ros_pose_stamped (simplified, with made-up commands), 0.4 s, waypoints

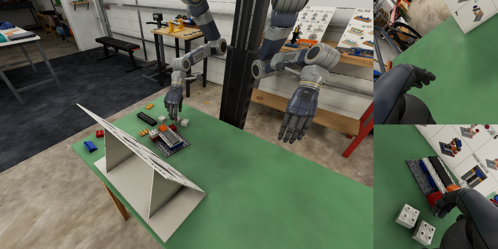R 347 -92 45, 0 0 -100, 94 35 0, 59, tips 15 10 124, 24 83 125, 6 84 126, -10 40 66, -21 39 60. L 288 371 165, 0 0 -100, -99 -11 0, 96, tips 15 12 123, 21 -106 124, 4 -106 125, -13 -107 122, -28 -104 102. Base. Camera 855 416 563, -58 -51 -63, -65 76 -2
right_pose: {position: {x: 0.3468, y: -0.0923, z: 0.0453}, orientation: {x: 0.572, y: 0.820, z: -0.001, w: 0.002}}
right_gripper: {position: 0.0588}
right_thumb: {thumb_x: 0.0148, thumb_y: 0.0097, thumb_z: 0.1244}
right_index: {index_x: 0.0240, index_y: 0.0834, index_z: 0.1250}
right_middle: {middle_x: 0.0061, middle_y: 0.0836, middle_z: 0.1255}
right_ring: {ring_x: -0.0102, ring_y: 0.0399, ring_z: 0.0662}
right_little: {little_x: -0.0211, little_y: 0.0386, little_z: 0.0600}
left_pose: {position: {x: 0.2883, y: 0.3712, z: 0.1646}, orientation: {x: -0.744, y: 0.669, z: 0.000, w: 0.001}}
left_gripper: {position: 0.0960}
left_thumb: {thumb_x: 0.0150, thumb_y: 0.0120, thumb_z: 0.1231}
left_index: {index_x: 0.0211, index_y: -0.1057, index_z: 0.1242}
left_middle: {middle_x: 0.0040, middle_y: -0.1062, middle_z: 0.1253}
left_ring: {ring_x: -0.0126, ring_y: -0.1069, ring_z: 0.1215}
left_little: {little_x: -0.0282, little_y: -0.1044, little_z: 0.1022}
base: {forward: 0.0000, left: 0.0000, turn_left: 0.000}

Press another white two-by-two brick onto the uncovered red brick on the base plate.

right_pose: {position: {x: 0.3462, y: -0.0919, z: 0.0391}, orientation: {x: 0.571, y: 0.821, z: -0.001, w: 0.002}}
right_gripper: {position: 0.0422}
right_thumb: {thumb_x: 0.0148, thumb_y: 0.0207, thumb_z: 0.1244}
right_index: {index_x: 0.0240, index_y: 0.0734, index_z: 0.1250}
right_middle: {middle_x: 0.0061, middle_y: 0.0746, middle_z: 0.1255}
right_ring: {ring_x: -0.0103, ring_y: 0.0398, ring_z: 0.0661}
right_little: {little_x: -0.0211, little_y: 0.0391, little_z: 0.0597}
left_pose: {position: {x: 0.2881, y: 0.3712, z: 0.1645}, orientation: {x: -0.744, y: 0.669, z: 0.000, w: 0.001}}
